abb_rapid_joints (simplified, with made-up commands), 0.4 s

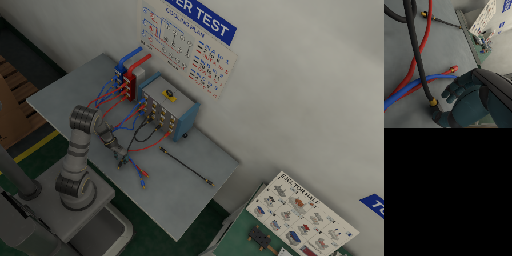R joints -24 31 5 131 130 -53 -41, 322 25 39, -22 -10 -97, 30 -95 3, 24, tips 13 21 104, 17 58 105, 4 58 105. Torso joints 575. Base. Camera -75 -430 1392, 50 19 -84, 61 -77 19
MoveAbsJ [-23.5,30.8,4.9,130.5,130.1,-53.5,-40.8], v10, fine, tool0;
g_MoveTo 24.3;
Set_thumb [12.6,20.7,104.1];
Set_index [17.3,57.5,104.9];
Set_middle [3.7,57.7,105.0];
Set_torso [575.5];
Set_base [0.0,0.0,0.0];

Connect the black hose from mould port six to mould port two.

MoveAbsJ [-22.5,25.8,6.0,132.0,132.3,-56.0,-44.3], v60, fine, tool0;
g_MoveTo 24.5;
Set_thumb [12.6,20.1,104.3];
Set_index [17.4,57.9,105.0];
Set_middle [3.6,57.8,105.0];
